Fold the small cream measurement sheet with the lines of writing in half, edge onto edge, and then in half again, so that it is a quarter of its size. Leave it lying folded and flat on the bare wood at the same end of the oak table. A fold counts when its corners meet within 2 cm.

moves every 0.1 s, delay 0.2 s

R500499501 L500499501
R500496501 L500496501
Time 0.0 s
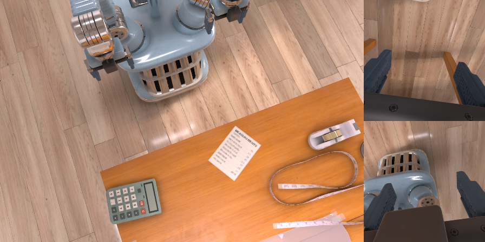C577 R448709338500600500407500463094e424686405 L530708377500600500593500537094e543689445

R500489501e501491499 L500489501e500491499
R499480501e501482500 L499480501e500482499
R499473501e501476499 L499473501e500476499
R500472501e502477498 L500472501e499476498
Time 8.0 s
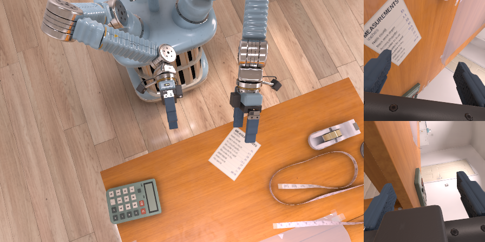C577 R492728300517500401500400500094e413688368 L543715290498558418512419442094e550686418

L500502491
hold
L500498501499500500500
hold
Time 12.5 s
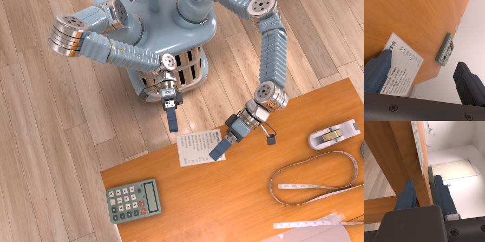C577 R492740298517500401500400500030e416694359 L525728278439550438465413464093e565717392

R503499487
R504499486500500500495
R503499487
R503498490
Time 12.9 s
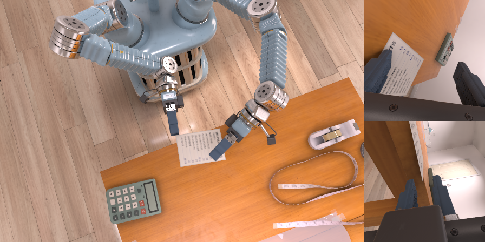C577 R493740294517500401500400500024e416695358 L525728278439550438465413464093e565717392

hold
hold
hold
R500498501499500500476
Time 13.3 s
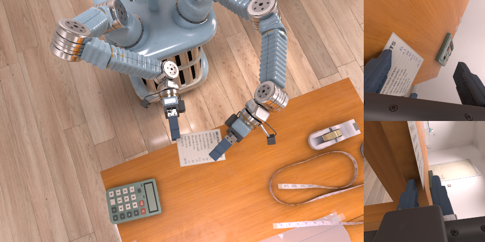C577 R494740291517501401500400499024e417697357 L525728278439550438465413464093e565717392

hold
hold
R499499500
hold
hold
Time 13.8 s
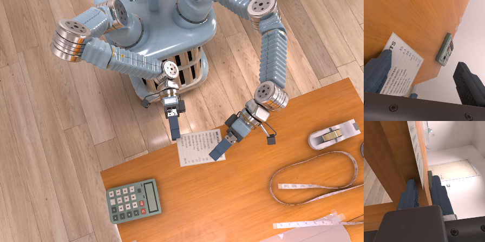C577 R494740291517500401500400500024e417697357 L525728278439550438465413464093e565717392

hold
hold
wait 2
R501494501499500508500
R501490501498500517500
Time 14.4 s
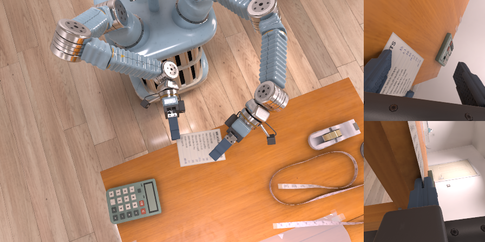C577 R494740291517500401500400500002e417697357 L525728278439550438465413464093e565717392

R502486501496500526500
R502485501495500532500
R504483502494500536500
R506482502494500538500e505490511
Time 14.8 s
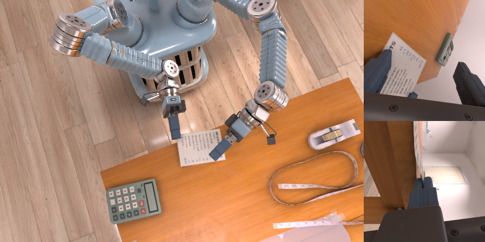C577 R494737291517500401524403504002e418694360 L525728278439550438465413464093e565717392

R508482502494500541500e507492510
R510482502494500544500e508492509
R513482503493500546500
R515484503493500547500
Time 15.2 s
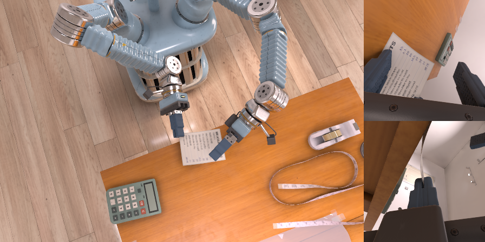C577 R497731291517500401570429512002e420690365 L525728278439550438465413464093e565717392

R517487503492500549500
R518489503492500550500
R519492504493500550500
R520495504494499551500
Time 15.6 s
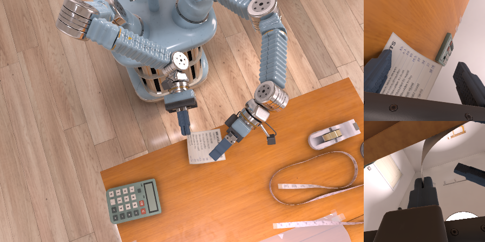C577 R503725292516500401598485516002e424687368 L525728278439550438465413464093e566717392

R521497504495499551500
R521498504495499551500e517502500
R521500505496498549500
R521504504498497548500
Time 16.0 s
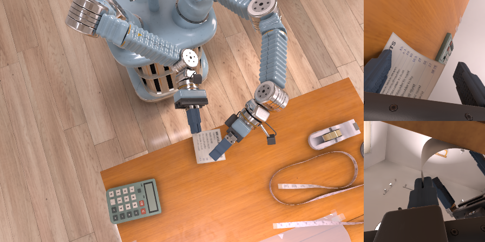C577 R511724294516502401585551515002e431686370 L525728278439550438465413464093e566717392

R521507504500497545500
R521511504501496541500
R520513504502496534500
R518514503503496528500
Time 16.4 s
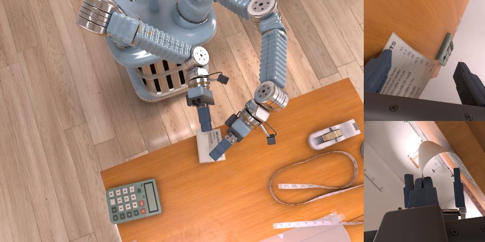C577 R519726295516510402538591515002e438686371 L525728278439550438465413464093e565717392

R516515503503497521500
R514515503504497515500
R512513503504498509500
R509510502504499505500
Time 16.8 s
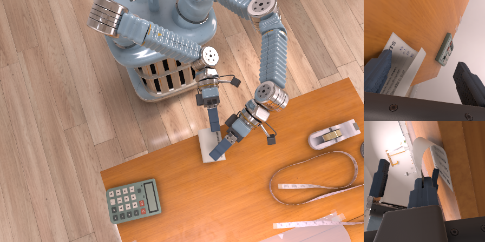C577 R526732296516518403504598519002e445688370 L525728278439550438465413464093e565717392

R507509502
R504507501502500501500
R502505501
hold
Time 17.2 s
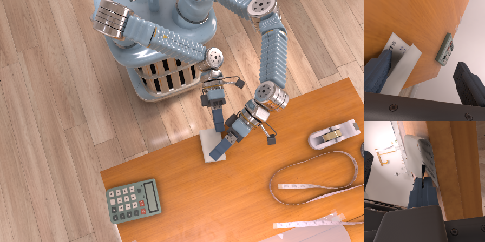C577 R530737297516524404497597523002e449690369 L525728278439550438465413464093e565717392

R500501501
hold
hold
L502498501
L505495502500500500496
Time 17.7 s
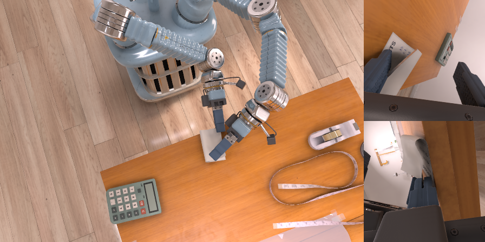C577 R530738297515524404496597523002e450690369 L525728279439550438465413464093e565717392

L508491502
L509488503500500500490
L508488503
L506489503500500500490
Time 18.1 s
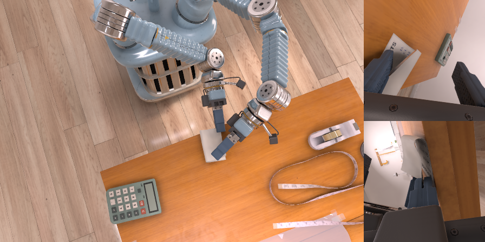C577 R530738297515524404496597523002e450690369 L526727279439550438465413464089e566717393

L502489502
L497489501500500500492
L493491501
L492494501500500500497
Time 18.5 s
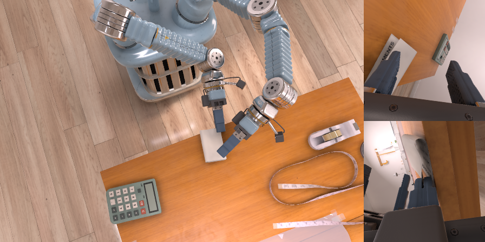C577 R530738297515524404496597523002e450690369 L530723280439550438465413464070e565716393

L494498501
L495502500
L497506500
L498508501
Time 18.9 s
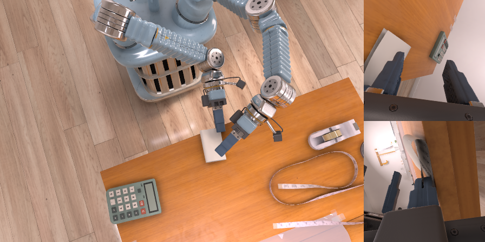C577 R530738297515524404496597523002e450690369 L527721280439550439465413464059e563715392

L499511501
L500513501
L500515501
L500514501
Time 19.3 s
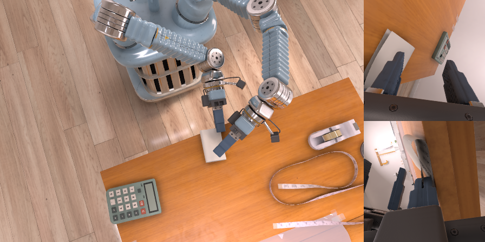C577 R530738297515524404496597523002e450690369 L527724280439550438465413464059e565716393

L500512501
R499501501500499500510 L500509501
R499499501500499500506e498502496 L499505501
R499498501499500500508 L500503501
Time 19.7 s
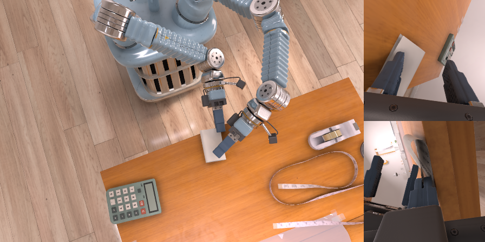C577 R530738297515524404496597523002e450690369 L527730280439550438465413464059e568718394

R499496501499500500500
R499496502499500500500
L499502500
L499502500500500499500
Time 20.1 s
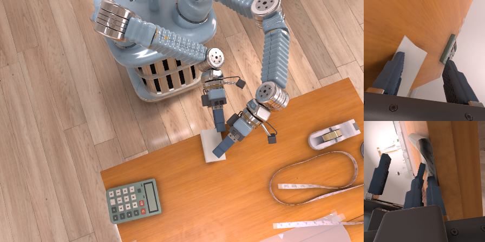C577 R530737297516521404496598521011e449690369 L527732280439550438466413464058e569718394

hold
R500498500
hold
hold
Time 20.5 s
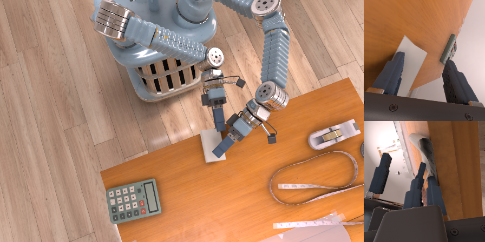C577 R530736297516521404496598521012e449690369 L527732280439550438465413465058e569718394

hold
R497497506499500498500
R496496512498500497504
R494494517498501495500
R494494518498502492514
R491491514498503484500
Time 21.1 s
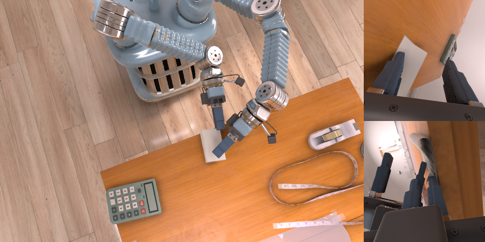C577 R529736299516520403498598520016e448689370 L527732280439550438465413464058e569718394

R489487509498504475520
R484484503499505465500
R480482501500505456527
R471483497502505448500e474496498
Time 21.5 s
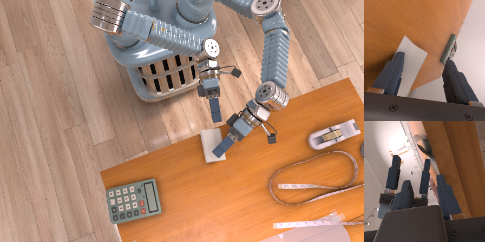C577 R526733305517514402518597517044e446687372 L527732280439550438465413465058e569718394

R465484493503505444522e468496498
R462486490505504439500
R466486491506503437507
R477487490508503436500
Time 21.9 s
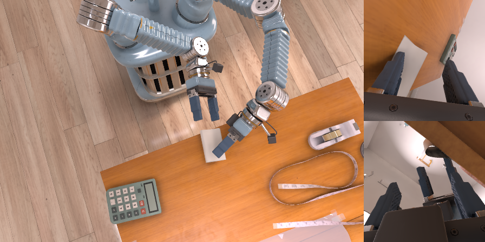C577 R516727304517507402574565517085e436685372 L527732280439550438465413465058e569718394

R488487489509503436500
R498488485509503438500
R501489482509502438500e495509485
R505490476509502439500e498513480
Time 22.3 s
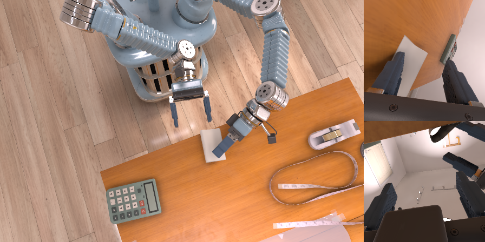C577 R507722299517504401598486516092e427684372 L527732280439550438465413465058e569718394

R506490471509502439500e500516477
R509492467508502445500
R510494465507502453500
R512496467505501466500
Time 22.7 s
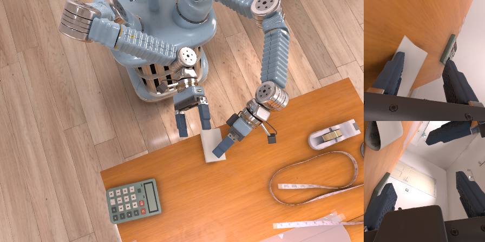C577 R509718290516503401556417506092e426688366 L527732280439550438465413464058e569718394

R513498470503500477500
R512501476502500487500
R510502481501500492500
R507504489500500496500
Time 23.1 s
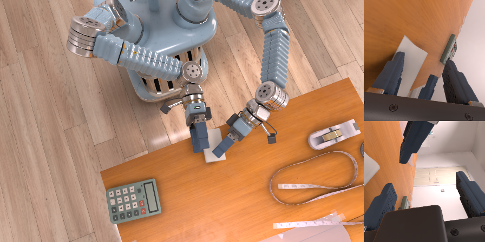C577 R513717277516504401508400498092e429695358 L527732280439550438465413464058e569718394

R503505494
R501506498
R500506499
R500506499
